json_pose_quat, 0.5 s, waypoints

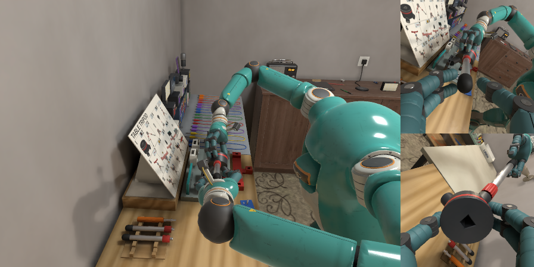R 446 7 255, 1 92 -39, 49 34 80, 56, tips 0 -38 145, 12 35 146, -12 35 146. L 444 196 325, 1 -94 -34, -89 -16 43, 26, tips 0 22 145, 12 -21 146, -12 -21 146. Base. Camera 453 751 747, 6 -88 -47, -100 -8 1
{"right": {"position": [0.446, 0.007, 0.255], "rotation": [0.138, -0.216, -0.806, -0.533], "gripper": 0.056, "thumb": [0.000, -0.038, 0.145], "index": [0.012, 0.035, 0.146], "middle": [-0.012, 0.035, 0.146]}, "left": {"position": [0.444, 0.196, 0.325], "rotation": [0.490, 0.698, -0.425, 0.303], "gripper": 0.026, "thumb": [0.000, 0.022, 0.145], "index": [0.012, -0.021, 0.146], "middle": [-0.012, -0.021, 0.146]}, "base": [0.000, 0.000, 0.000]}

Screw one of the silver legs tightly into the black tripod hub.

{"right": {"rotation": [0.138, -0.216, -0.806, -0.534], "gripper": 0.042, "thumb": [0.000, 0.000, 0.131], "index": [0.012, 0.004, 0.136], "middle": [-0.012, 0.003, 0.136]}, "left": {"position": [0.445, 0.196, 0.327], "rotation": [0.570, 0.814, -0.091, 0.066]}}
